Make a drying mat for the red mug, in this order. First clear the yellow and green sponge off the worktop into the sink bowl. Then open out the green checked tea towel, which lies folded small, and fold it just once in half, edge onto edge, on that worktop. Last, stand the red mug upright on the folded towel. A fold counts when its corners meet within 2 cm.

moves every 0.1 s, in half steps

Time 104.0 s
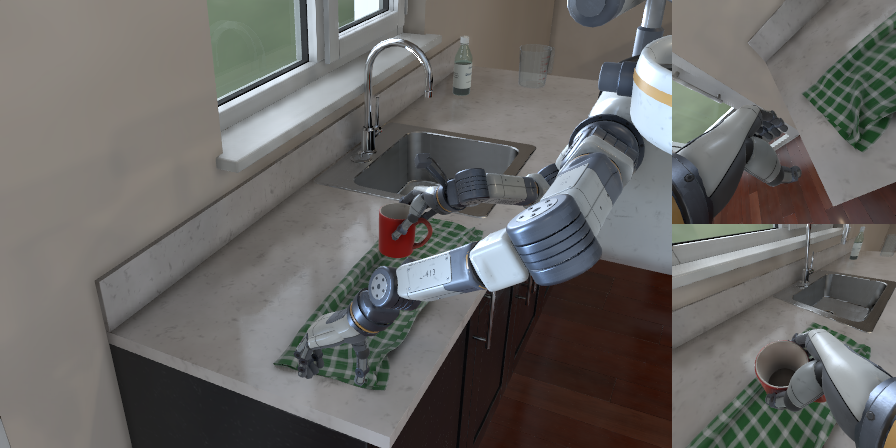C529 R524682568436576505507500600071t515505624i521590625m504592625r487588622l472588610e608665576 L490688464500600500587500451060t515491624i521416626m504416625r487415622l472413610e550601413

R517542474e516510485
R508548488499500499500
R502544496
R501534499
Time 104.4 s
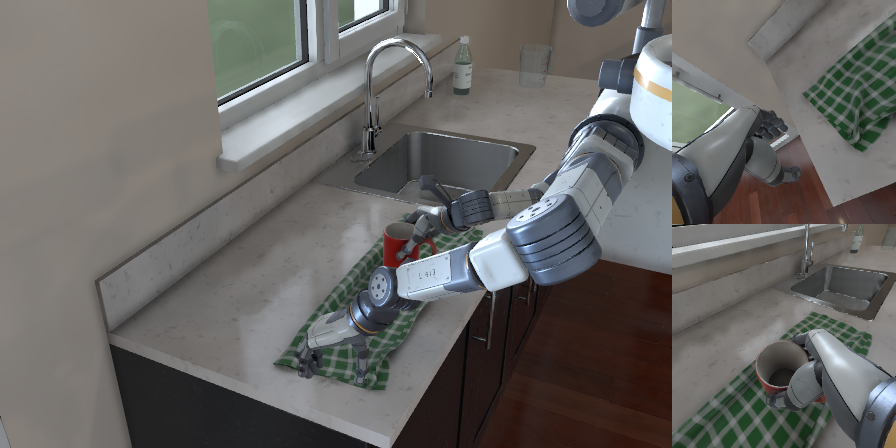C529 R525692565436577504507500600071t515505624i521590625m504592625r487588622l472588610e611667573 L490688464500600500587500451060t515491624i521416626m504416625r487415622l472413610e550601413

R501518501
hold
R500498500
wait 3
R500500500
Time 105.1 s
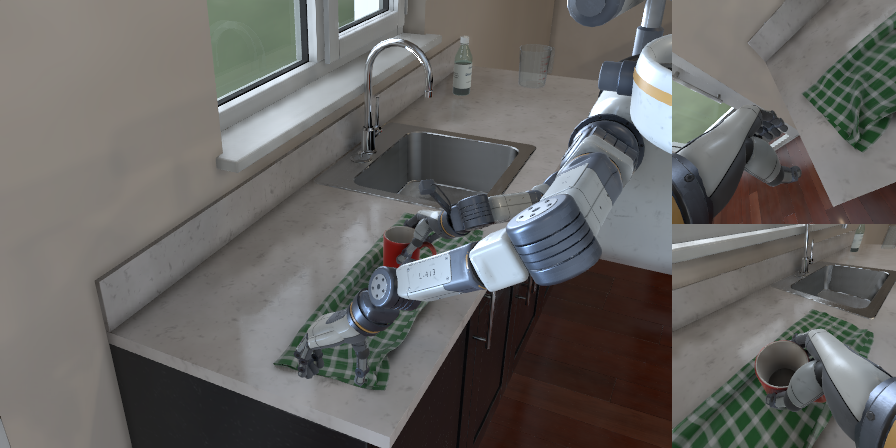C529 R525694566436577504507500600071t515505624i521590625m504592625r487588622l472588610e612667573 L490688464500600500587500451060t515491624i521416626m504416625r487415622l472413610e550601413

R501506499
R501510499
R501510499
R500510500
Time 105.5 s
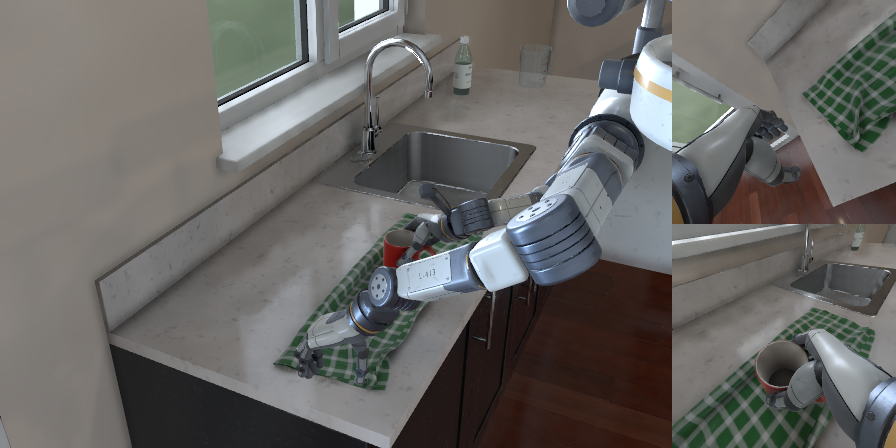C529 R526696565436577504507501600071t515505624i521590625m504592625r487588622l472588610e612668572 L490688464500600500587500451060t515491624i521416626m504416625r487415622l472413610e550601413

R500510500
R500508500
R501508499
R501506499
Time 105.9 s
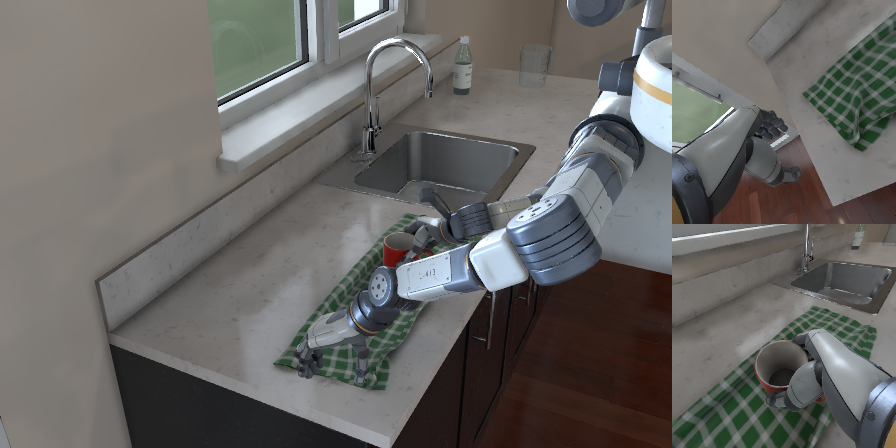C529 R525697565436576504507500600071t515505624i522590625m504592625r488588622l472588610e613668572 L490688464500600500587500451060t515491624i521416626m504416625r487415622l472413610e550601413

R500498500
Rt501536495m500490499r501493500
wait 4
R501500501t501529497i499485500m500492499r501494500l500501500
Rt500511500i500494500m500497500r500498500l501500500
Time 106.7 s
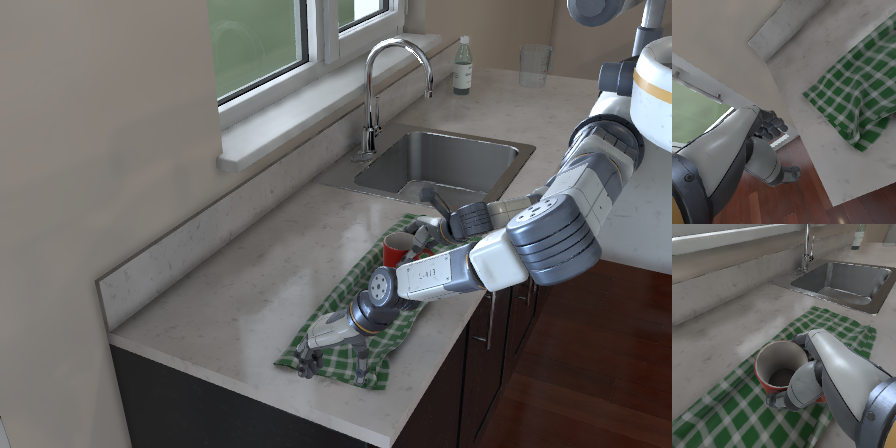C529 R525697566436577504507500600072t515504624i521590625m504592625r488588622l472588610e613668572 L490688464500600500587500451060t515491624i521416626m504416625r487415622l472413610e550601413

Rt500499500i500501500m500501500r500501500l500501500
R501500499t500497500i500503500m500503500r500503500l500503499
Rt500496500i500505500m500505500r500505500l499505498
Rt500486499i500511500m500514500r500515500l499513494
Rt500485498i500510500m500512500r500516500l500511495
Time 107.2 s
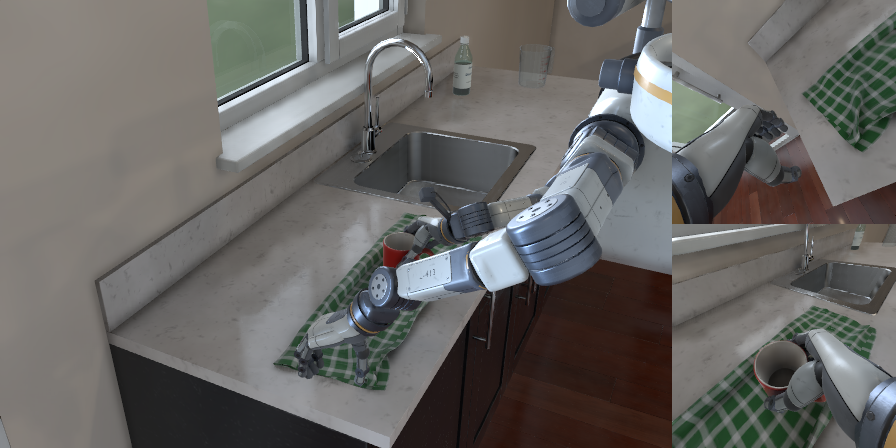C529 R526697565436577504507500600080t515500624i522594625m504596625r488592622l472591609e613668572 L490688464500600500587500451060t515491624i521416626m504416625r487415622l472413610e550601413

Rt500490499
Ri499504499l500506497
Ri499503499l499506497
Ri499503499
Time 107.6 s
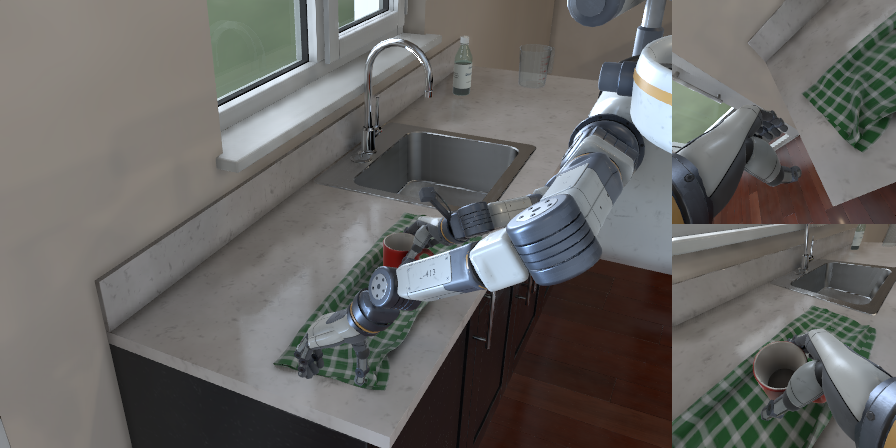C529 R526697565436577504507500600096t515488623i521605624m504606625r488606622l472602604e613668572 L490688464500600500587500451060t515491624i521416626m504416625r487415622l472413610e550601413

hold
hold
Ri500499500
hold
hold
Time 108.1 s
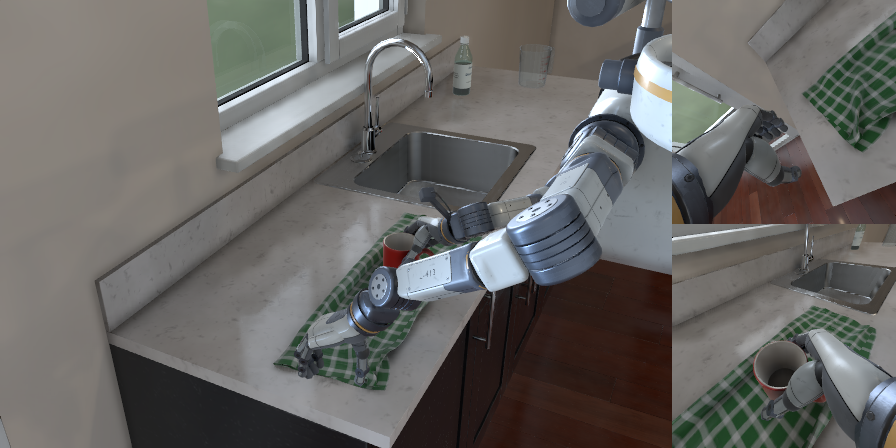C529 R526697565436577504507500600096t515488623i521606624m504606625r488606622l472604602e613668572 L490688464500600500587500451060t515491624i521416626m504416625r487415622l472413610e550601413

hold
hold
R500498500
R500486500
R501470501
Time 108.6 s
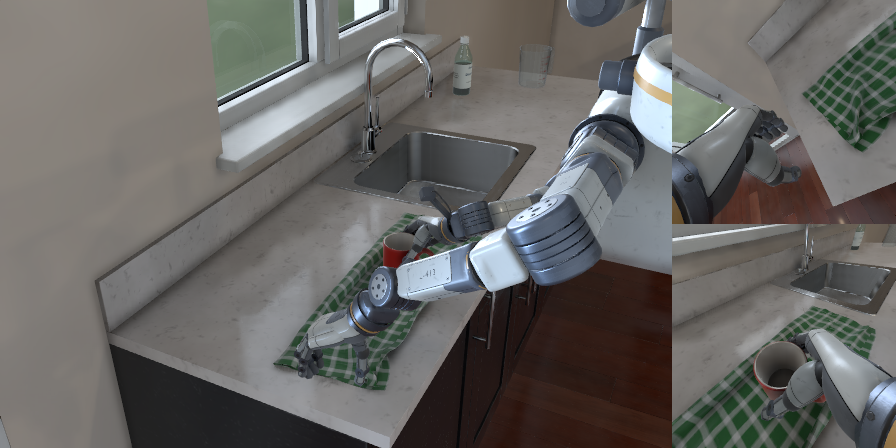C529 R526697565436577504507500600096t515488623i521606624m504606625r488606622l472604602e613668572 L490688464500600500587500451060t515491624i521416626m504416625r487415622l472413610e550601413

R503450500
R504434502
R504428504e483490511
R509430510501498499500e484488518
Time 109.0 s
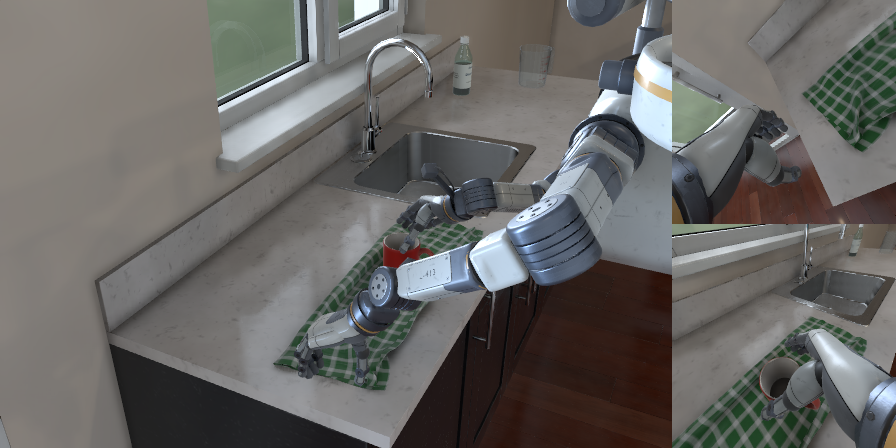C529 R527683566436577504507501600096t515488623i521606624m504606625r488606622l472604602e610667573 L490688464500600500587500451060t515491624i521416626m504416625r487415622l472413610e550601413

R516446526505490493500e498488534
R522468542506480486500e517484552
R529480555505474482500
R533488560505470482500
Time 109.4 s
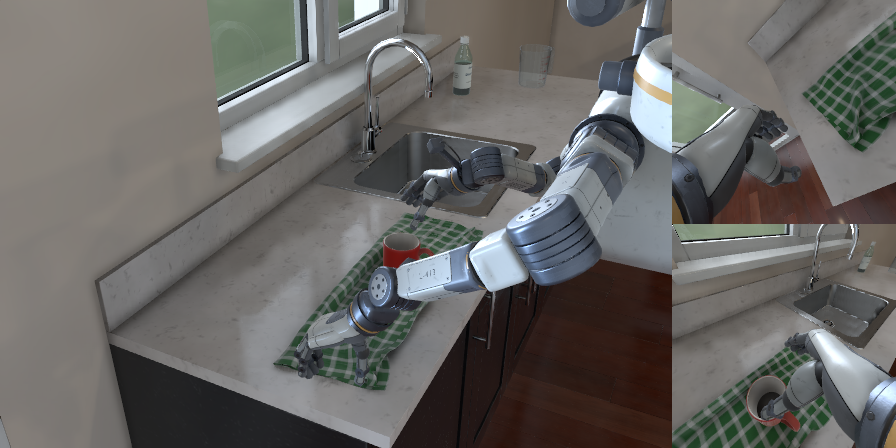C529 R532675574443582499494497600096t515488623i521606624m504606625r488606622l472604602e613663583 L490688464500600500587500451060t515491624i521416626m504416625r487415622l472413610e550601413

R534490561505470482500
R533488562507472480500
R533488562507472480500e549454566
R534488561508472482500
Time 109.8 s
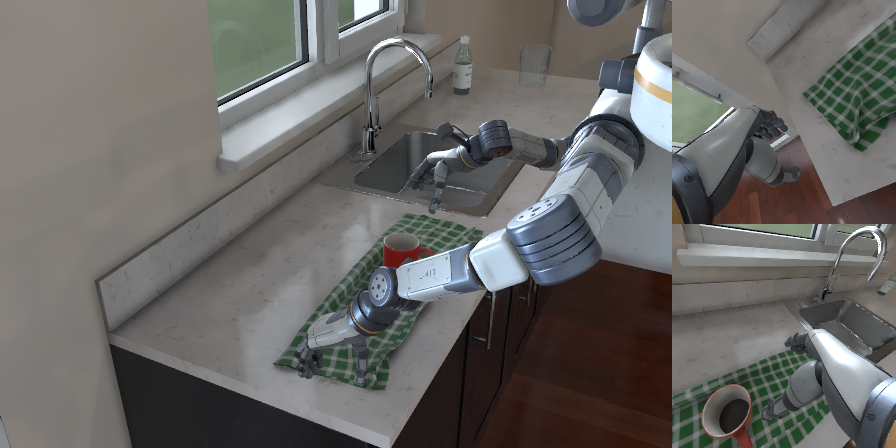C529 R539673587457590492471495596096t515488623i521606624m504606625r488606622l472604602e624655598 L490688464500600500587500451060t515491624i521416626m504416625r487415622l472413610e550601413

R535488562508472482500
R534488561507472480500
R531488561507472480500
R530488559505472482500
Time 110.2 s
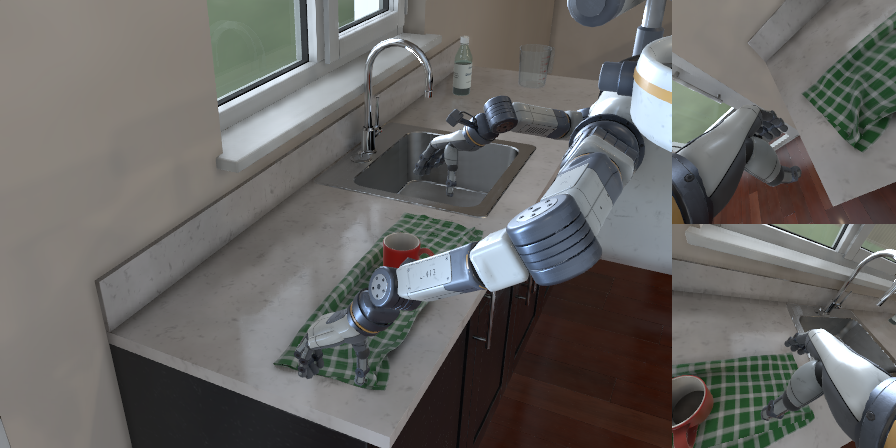C529 R548670601473596489450496587096t515488623i521606624m504606625r488606622l472604602e636643608 L490688464500600500587500451060t515491624i521416626m504416625r487415622l472413610e550601413

R530490554506474483500
R526492546505480485500
R518494535503484489500
R512496522503490494500
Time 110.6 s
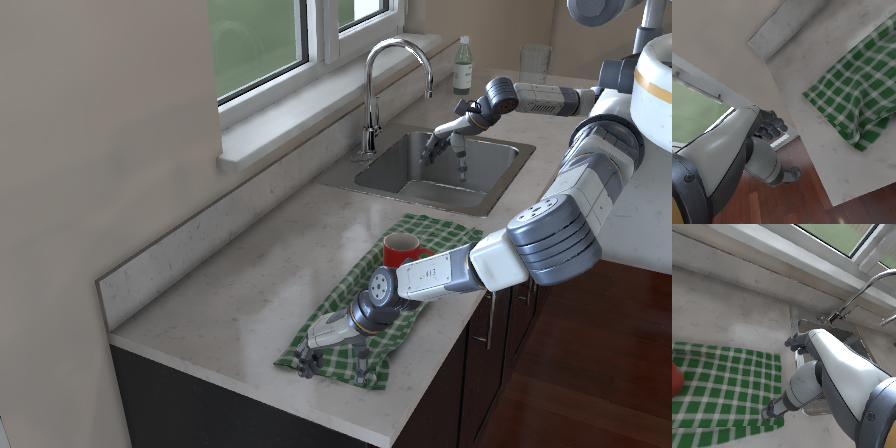C529 R554669611485598489436499577096t515488623i521606624m504606625r488606622l472604602e643632613 L490688464500600500587500451060t515491624i521416626m504416625r487415622l472413610e550601413

R507498510501496499500
hold
R500500500
hold
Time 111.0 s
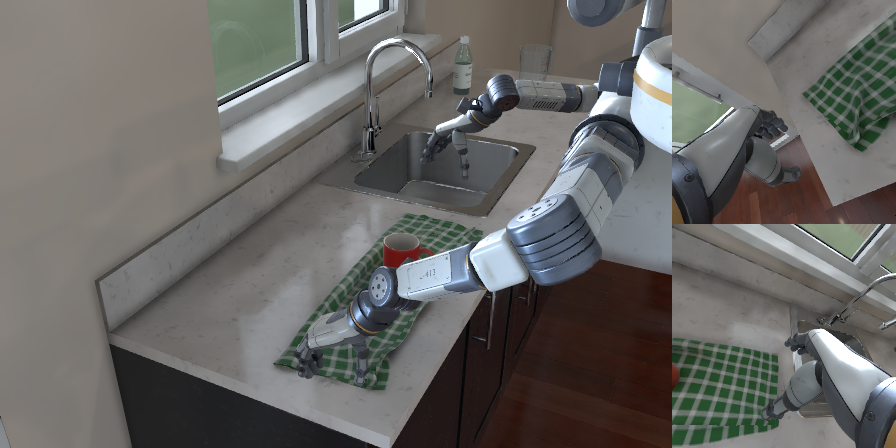C529 R555668613486598489435499576096t515488623i521606624m504606625r488606622l472604602e645631613 L490688464500600500587500451060t515491624i521416626m504416625r487415622l472413610e550601413

hold
hold
hold
hold
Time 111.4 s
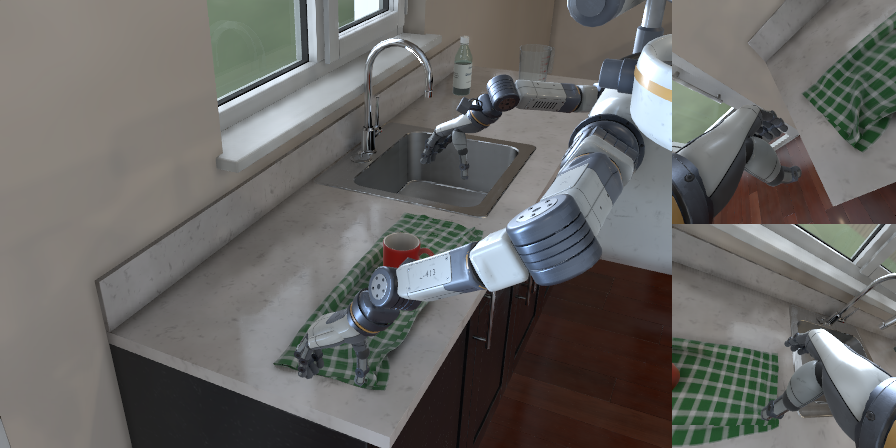C529 R554668613486598489435499576096t515488623i521606624m504606625r488606622l472604602e644631613 L490688464500600500587500451060t515491624i521416626m504416625r487415622l472413610e550601413

hold
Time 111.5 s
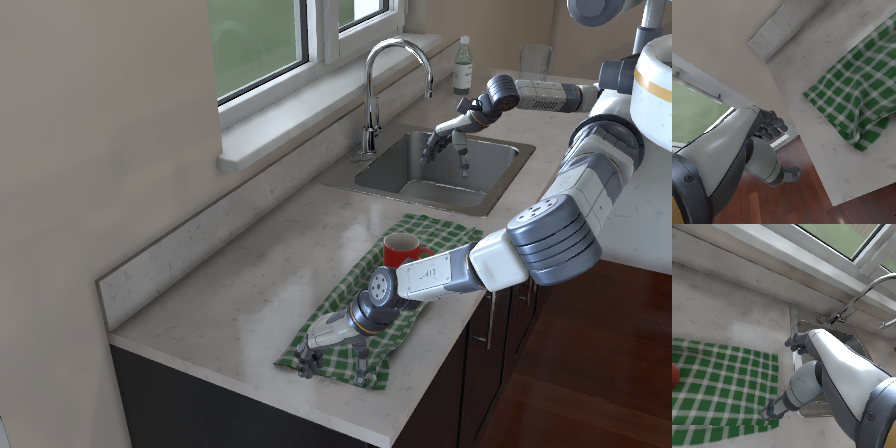C529 R554668613486598489435499576096t515488623i521606624m504606625r488606622l472604602e644631613 L490688464500600500587500451060t515491624i521416626m504416625r487415622l472413610e550601413

hold
hold
hold
hold
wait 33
done
